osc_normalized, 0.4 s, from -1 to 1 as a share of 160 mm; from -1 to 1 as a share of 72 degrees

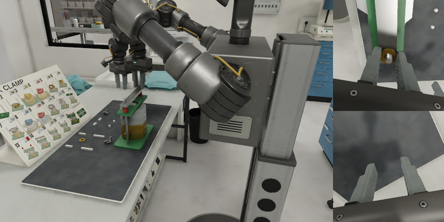R 600 -240 965, 0 0 -100, 95 -32 0, 38. L 437 -84 1041, 2 -6 -100, 98 -20 4, 23. Base. Camera 46 827 1386, 26 -87 -43, -96 -28 0

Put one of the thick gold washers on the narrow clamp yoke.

[0.000, 0.000, 0.000, 0.000, 0.000, 0.000, 0.32, -0.002, 0.004, -0.016, 0.000, 0.000, 0.000, 1.00, 0.000, 0.000, 0.000]
